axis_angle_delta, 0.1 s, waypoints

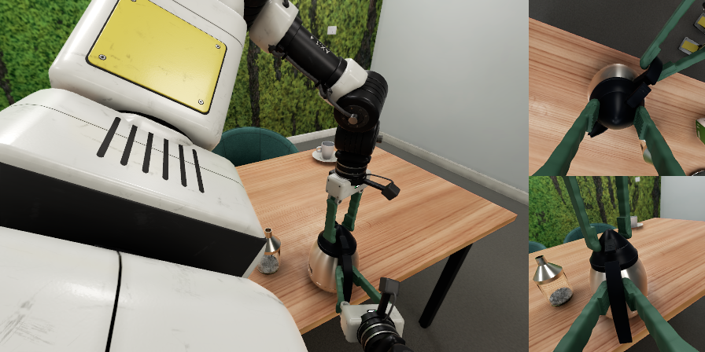R 476 443 849, 25 94 -24, 97 -26 0, 13. L 498 529 907, 0 1 -100, -94 -34 0, 53. Camera 172 86 1362, 25 83 -50, 96 -29 0

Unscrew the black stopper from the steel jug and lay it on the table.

right position: 0.0 0.0 0.0; rotation: -0.16 0.43 -0.89 0.3; gripper: 0.0
left position: 0.0 0.0 -0.1; rotation: -0.77 0.31 -0.56 0.6; gripper: 5.2
